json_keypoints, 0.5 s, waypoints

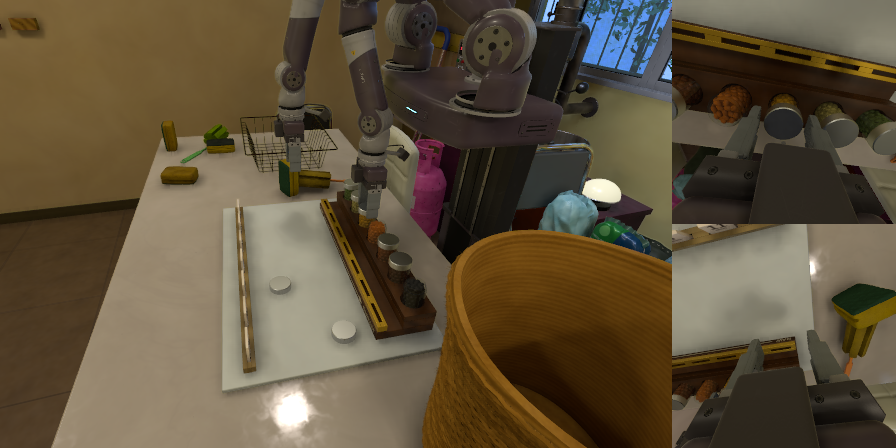R 382 -141 173, 0 0 -100, 0 -100 0, 59. L 217 29 110, 0 0 -100, 0 -100 0, 59. Base. Camera 512 809 582, -22 -81 -54, -97 24 3
{"right": {"points": [382.1, -141.4, 292.6, 381.8, -101.4, 172.8, 381.9, -180.3, 172.4]}, "left": {"points": [216.9, 29.1, 229.8, 216.9, -10.1, 109.7, 216.8, 69.0, 109.9]}, "base": [0.0, 0.0, 0.000]}

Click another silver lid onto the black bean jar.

{"right": {"points": [381.8, -141.6, 292.4, 381.5, -101.7, 172.6, 381.6, -180.5, 172.3]}, "left": {"points": [219.5, 33.8, 252.1, 219.6, -5.4, 131.9, 219.5, 73.6, 132.2]}, "base": [-0.1, 0.0, 0.000]}
